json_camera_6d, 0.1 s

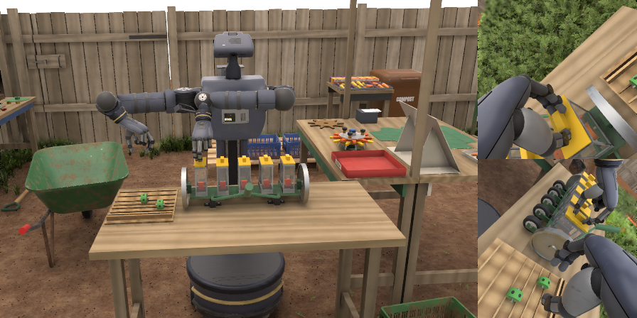R -381 -37 1722, 1 95 33, 100 -3 6, 42, tips 15 18 124, 24 75 125, 6 75 125, -10 40 66, -21 39 60. L -152 -10 1716, 3 94 33, 5 -33 94, 24, tips 15 -26 124, 24 -63 124, 7 -68 125, -10 -43 56, -22 -42 51. Base. Camera 750, -1 -94 -33
{"right": {"position": [-0.381, -0.037, 1.722], "rotation": [-0.069, -0.325, 0.943, 0.998, -0.035, 0.061], "gripper": 0.042, "thumb": [0.015, 0.018, 0.124], "index": [0.024, 0.075, 0.125], "middle": [0.006, 0.075, 0.125], "ring": [-0.010, 0.040, 0.066], "little": [-0.021, 0.039, 0.060]}, "left": {"position": [-0.152, -0.010, 1.716], "rotation": [-0.999, 0.009, 0.053, 0.047, -0.329, 0.943], "gripper": 0.024, "thumb": [0.015, -0.026, 0.124], "index": [0.024, -0.063, 0.124], "middle": [0.007, -0.068, 0.125], "ring": [-0.010, -0.043, 0.056], "little": [-0.022, -0.042, 0.051]}, "base": [0.000, 0.000, 0.000]}

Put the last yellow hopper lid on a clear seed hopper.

{"right": {"position": [-0.381, -0.037, 1.722], "rotation": [-0.069, -0.325, 0.943, 0.998, -0.034, 0.061], "gripper": 0.041, "thumb": [0.015, 0.018, 0.124], "index": [0.024, 0.075, 0.125], "middle": [0.006, 0.075, 0.125], "ring": [-0.010, 0.040, 0.066], "little": [-0.021, 0.039, 0.059]}, "left": {"position": [-0.152, -0.005, 1.718], "rotation": [-0.999, 0.009, 0.053, 0.047, -0.330, 0.943], "gripper": 0.009, "thumb": [0.014, -0.035, 0.122], "index": [0.024, -0.064, 0.125], "middle": [0.006, -0.060, 0.122], "ring": [-0.010, -0.043, 0.056], "little": [-0.022, -0.042, 0.051]}, "base": [0.000, 0.000, 0.000]}
